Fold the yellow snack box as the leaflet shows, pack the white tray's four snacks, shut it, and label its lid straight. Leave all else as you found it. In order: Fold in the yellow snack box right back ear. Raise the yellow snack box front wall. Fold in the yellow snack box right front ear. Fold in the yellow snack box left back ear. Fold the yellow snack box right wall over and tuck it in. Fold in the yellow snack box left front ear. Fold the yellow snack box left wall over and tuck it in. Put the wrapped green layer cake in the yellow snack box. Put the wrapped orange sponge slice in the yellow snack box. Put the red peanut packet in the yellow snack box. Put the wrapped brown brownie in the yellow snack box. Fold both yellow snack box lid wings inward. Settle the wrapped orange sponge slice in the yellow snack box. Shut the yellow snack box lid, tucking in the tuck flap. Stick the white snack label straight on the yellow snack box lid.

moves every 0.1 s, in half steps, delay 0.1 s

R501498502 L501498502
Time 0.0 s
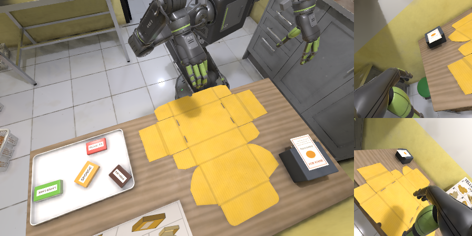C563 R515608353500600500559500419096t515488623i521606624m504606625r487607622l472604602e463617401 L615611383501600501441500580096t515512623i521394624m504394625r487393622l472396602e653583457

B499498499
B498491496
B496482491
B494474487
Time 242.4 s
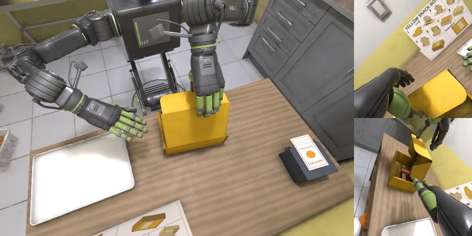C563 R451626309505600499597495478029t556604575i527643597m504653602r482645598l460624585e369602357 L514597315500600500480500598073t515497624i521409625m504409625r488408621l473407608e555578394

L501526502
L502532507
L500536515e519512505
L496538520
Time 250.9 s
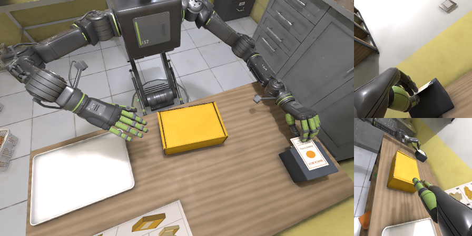C563 R451625309505600499597495478029t556604575i527643597m504653602r482645598l460624585e369601357 L614636301521550416487587548004t515463625i521444625m504444626r487446622l472444609e586641427

Lt500498499i500502500m500503499l500504500
L499500502t501493497i500503498m500504499
Lt501489496i499504498m500505499r500503499
Lt501487495i499506497
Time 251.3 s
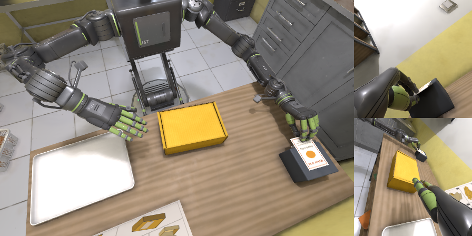C563 R451625309505600499597495478029t556604575i527643597m504653602r482645598l460624585e369601357 L614636302521550416487587548002t515462625i521445626m504445626r487448622l472449609e586641427

Lt501489496m500505498
Lr501504498
hold
hold
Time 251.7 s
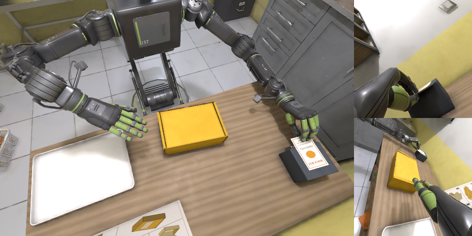C563 R451626309505600499597495478029t556604575i527643597m504653602r482645598l460624585e369601357 L614636301521549416488587548000t515460624i521446625m504445625r487448622l472449609e586641427

hold
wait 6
L501488502
L501472502500500500500
L499458504496500499500t501491498m501505498
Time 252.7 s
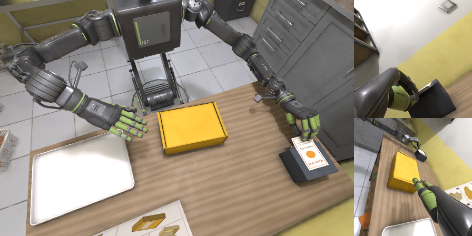C563 R451626309505600499597495478029t556604575i527643597m504653602r482645598l460624585e369601357 L614634301521550416488587548000t515459623i521447625m504447625r487449622l472449609e586640427

L498450508494500498500r500501500
L497446510492500498500
L497444510490500497500
L494438515488500499500
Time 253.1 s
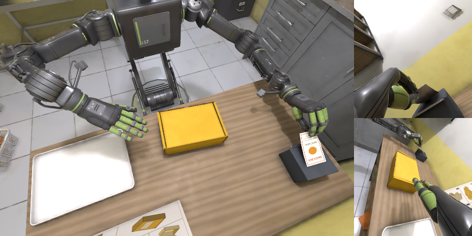C563 R451625309505600499597495478029t556604575i527643597m504653602r482645598l460624585e369601357 L614624302522545414489589544000t515458624i521446625m505447625r488451621l472449609e589635428

L484434520486500498500
L451448526488500497500t500494497e513490527
L419470529e515490533
L400486532496502499500e512496532
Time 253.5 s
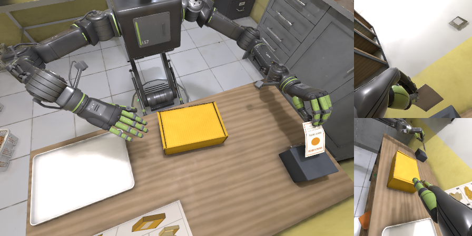C563 R451626309505600499597495478029t556604575i527643597m504653602r482645598l460624585e369601357 L604612308523537410491593536000t515458623i521446625m505447625r487451621l472449609e592633434

L394496530e507498525
L394496530498502499500
L394498530
L394498530498504499500
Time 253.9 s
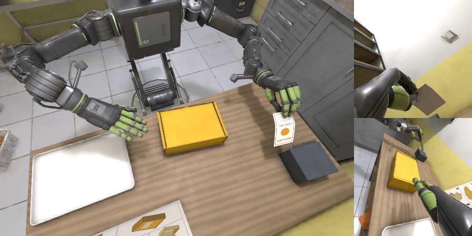C563 R451625309505600499597495478029t556604575i527643597m504653602r482645598l460624585e369601357 L584611314522536409491593535000t515458623i521447625m505448625r487451621l472449609e593633438

L394498530e494508490
L394498530e493508481
L394496528498502499500e487514471
L394498528
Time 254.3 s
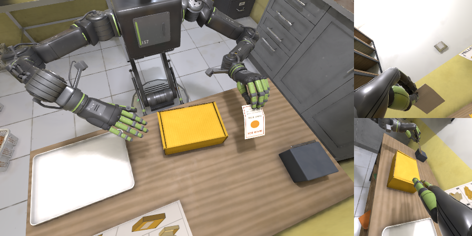C563 R451626309505600499597495478029t556604575i527643597m504653602r482645598l460624585e369601357 L560611321520535409492594534000t515458623i521447625m505448625r487451621l472449609e592635436

L393498524500502500500
L393502509500502500500
L391506494e449526423
L392508486m500505497e440522419
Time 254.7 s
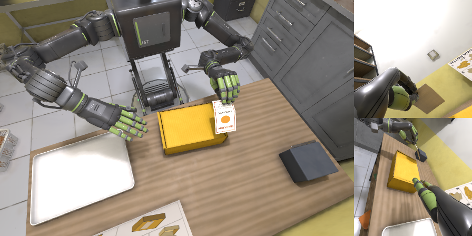C563 R451625309505600499597495478029t556604575i527643597m504653602r482645598l460624585e369601357 L537612324519535408492594534000t515458623i521447625m505448625r487451621l472449609e585641425

L390508484e429524420
L393510482e423524426
L401508484e425518435
L440504491
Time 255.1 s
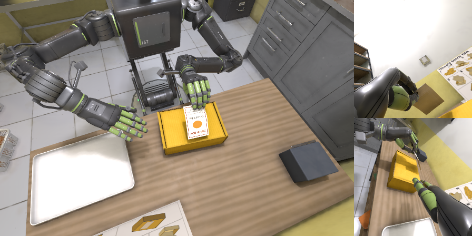C563 R451626309505600499597495478029t556604575i527643597m504653602r482645598l460624585e369601357 L513614321519535408493594534000t515458623i521447625m504448624r487451621l472449609e569646408

L482500499
hold
L503498503500502500500
L501498502
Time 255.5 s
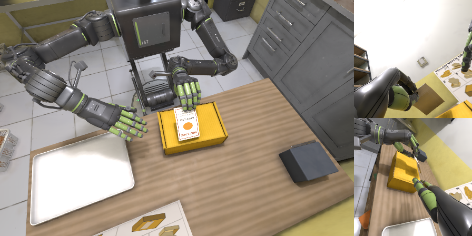C563 R451625309505600499597495478029t556604575i527643597m504653602r482645598l460624585e369601357 L508614320519535408493594534000t515458623i521447625m504448624r487451621l472449609e563647403

hold
hold
hold
L503498503
hold
